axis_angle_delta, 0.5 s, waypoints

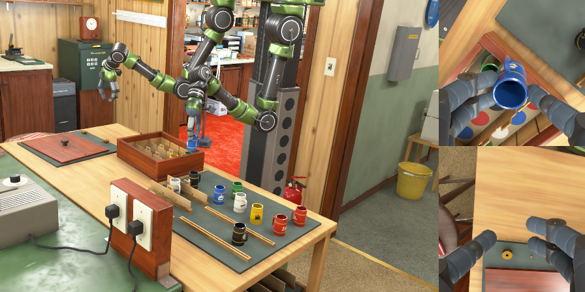R 555 -434 168, 0 0 -100, -44 90 0, 30, tips 0 -24 146, 12 23 147, -12 23 147. L 456 184 158, 0 0 -100, 71 70 0, 27, tips 0 22 145, 12 -23 147, -12 -22 147. Base. Camera 1301 1477 675, -57 -75 -34, -81 58 9

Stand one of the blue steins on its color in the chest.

right position: 0.0 0.0 0.0; gripper: 3.0; thumb: 0.0 0.0 0.0; index: 0.0 0.0 0.0; middle: 0.0 0.0 0.0
left position: 6.4 -18.9 1.1; rotation: 0.00 -0.01 -1.00 17.2; gripper: 1.2; thumb: 0.0 -1.2 -0.4; index: 0.0 0.9 -0.3; middle: 0.0 1.1 -0.3
base: 0.0 0.0 0.0
